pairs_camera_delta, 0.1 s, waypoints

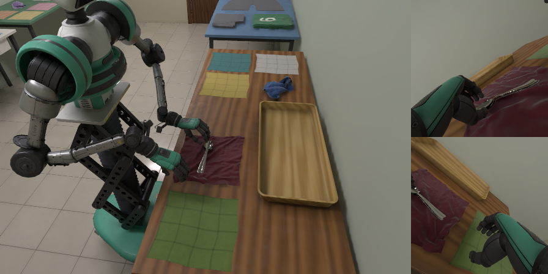R -111 135 1031, 12 75 65, 98 1 -19, 50, tips 15 14 124, 21 79 125, 4 79 125, -13 80 122, -28 81 110. L -13 17 1271, 57 75 35, -76 31 57, 23, tips 15 -28 124, 21 -66 126, 4 -66 125, -12 -66 122, -27 -68 109. Base. Camera 1680, -3 -75 -66

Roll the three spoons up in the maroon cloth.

R: position x=+0 y=+0 z=+0 rotation rx=-0.1 ry=-0.2 rz=-0.1 grip=-1 thumb thumb_x=+0 thumb_y=+0 thumb_z=+0 index index_x=+0 index_y=-1 index_z=+0 middle middle_x=+0 middle_y=-2 middle_z=+0 ring ring_x=+0 ring_y=+0 ring_z=+0 little little_x=+0 little_y=+0 little_z=+0 | L: position x=-3 y=-11 z=-5 rotation rx=+0.2 ry=+0.0 rz=+0.4 grip=+5 thumb thumb_x=+0 thumb_y=+4 thumb_z=+0 index index_x=+0 index_y=-3 index_z=+0 middle middle_x=+0 middle_y=-3 middle_z=+0 ring ring_x=+0 ring_y=-4 ring_z=+0 little little_x=+0 little_y=-3 little_z=+0 | base forward=+0 left=+0 turn_left=+0.0
